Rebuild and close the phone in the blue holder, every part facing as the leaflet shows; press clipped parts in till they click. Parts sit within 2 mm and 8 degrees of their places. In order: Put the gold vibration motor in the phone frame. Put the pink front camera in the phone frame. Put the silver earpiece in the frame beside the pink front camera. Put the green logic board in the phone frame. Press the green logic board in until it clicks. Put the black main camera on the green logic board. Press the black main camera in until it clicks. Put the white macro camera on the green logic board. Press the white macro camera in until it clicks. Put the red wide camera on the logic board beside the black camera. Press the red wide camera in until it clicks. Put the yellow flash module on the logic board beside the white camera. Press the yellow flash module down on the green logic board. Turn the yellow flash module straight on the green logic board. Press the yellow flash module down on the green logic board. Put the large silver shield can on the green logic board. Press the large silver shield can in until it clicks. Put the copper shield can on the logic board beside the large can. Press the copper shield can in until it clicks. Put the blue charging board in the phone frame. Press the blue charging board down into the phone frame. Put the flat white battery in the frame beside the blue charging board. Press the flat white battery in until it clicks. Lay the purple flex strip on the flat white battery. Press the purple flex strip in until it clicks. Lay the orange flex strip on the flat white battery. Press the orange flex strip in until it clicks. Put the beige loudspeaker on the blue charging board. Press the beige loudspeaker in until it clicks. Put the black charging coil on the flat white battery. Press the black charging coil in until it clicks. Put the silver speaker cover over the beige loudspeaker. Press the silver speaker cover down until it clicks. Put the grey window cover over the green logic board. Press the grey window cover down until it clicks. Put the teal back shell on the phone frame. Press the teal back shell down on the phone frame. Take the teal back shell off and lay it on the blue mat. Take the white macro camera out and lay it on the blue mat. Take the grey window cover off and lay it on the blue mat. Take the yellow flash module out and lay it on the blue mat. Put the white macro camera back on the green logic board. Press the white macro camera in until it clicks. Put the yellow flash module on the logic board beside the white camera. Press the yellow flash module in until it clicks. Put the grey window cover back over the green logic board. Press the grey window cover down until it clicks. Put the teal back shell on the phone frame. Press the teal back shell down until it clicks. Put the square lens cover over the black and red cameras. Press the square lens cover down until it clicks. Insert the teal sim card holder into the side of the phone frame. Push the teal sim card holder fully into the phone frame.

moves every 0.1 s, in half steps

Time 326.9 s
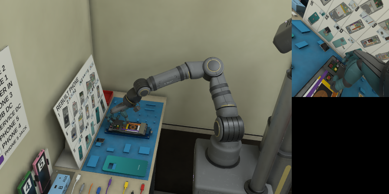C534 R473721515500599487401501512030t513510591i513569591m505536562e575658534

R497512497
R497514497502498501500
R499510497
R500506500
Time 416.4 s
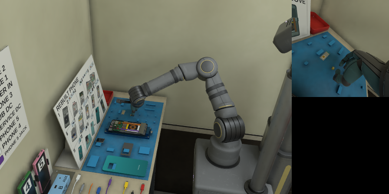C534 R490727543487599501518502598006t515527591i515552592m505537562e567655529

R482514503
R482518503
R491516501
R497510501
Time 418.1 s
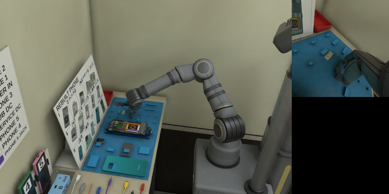C534 R488731544488599501518501598000t515531591i516546592m506537562e564657529

R498498499t501504498i501496498
R498494499m500500497
R497482497e502500501
R495468490m500500497
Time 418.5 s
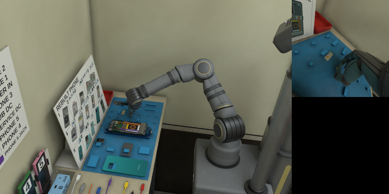C534 R487729543488599501518501598000t515531590i516546592m506537558e564657529

R487456470500502500500
R473452443m500500497
R458460415500504500500
R451472400500504500500
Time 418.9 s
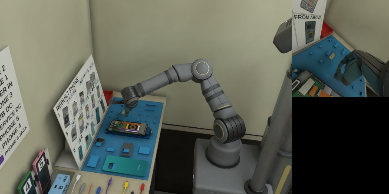C534 R482721532488599501519501598000t515531591i516546592m506537555e561656526

R451486398500506500500
R457498408
R467506428e450522473
R478510453
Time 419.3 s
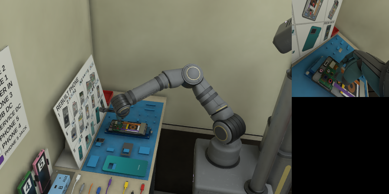C534 R475721517488599502522501598000t515531591i516546592m506537554e550658519

R487510475
R494508487
hold
hold
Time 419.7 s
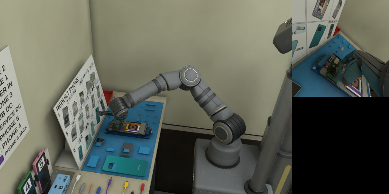C534 R474722514488599502521501598000t515531591i516546592m506537554e547660518

R500500500500502500500
hold
hold
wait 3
R500502500500502500500
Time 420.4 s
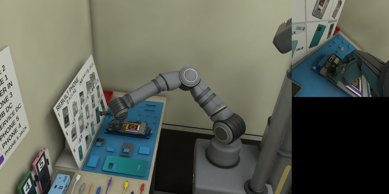C534 R474722514488599502522501597000t515531591i516546592m506537554e547660518

R500506500500504500500
R500508500
R500506500
R500504500
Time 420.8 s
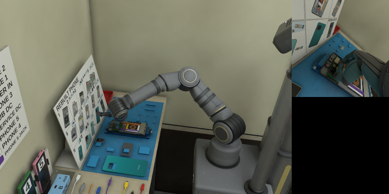C534 R474723514488599502524501597000t515531590i516546592m506537554e546661517

hold
hold
Rt500502499i500498499
Rt499500500i500499500
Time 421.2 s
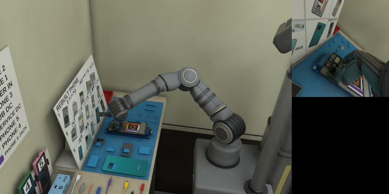C534 R474723514488599502524501597000t515531590i516546592m506537554e546661517

Rt500499500i500501500
Rt500498500i500502500
Rt500497500i500503500
Rt500496500i500504500
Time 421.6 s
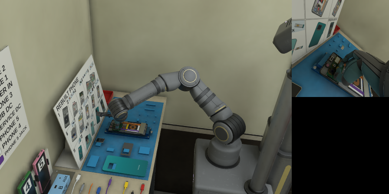C534 R474724514488599502524501597000t515530590i516548592m506537554e546661518

Rt500494501i500504500
Rt500494501
Rt500494501
Rt500494502
R498496499t500494502
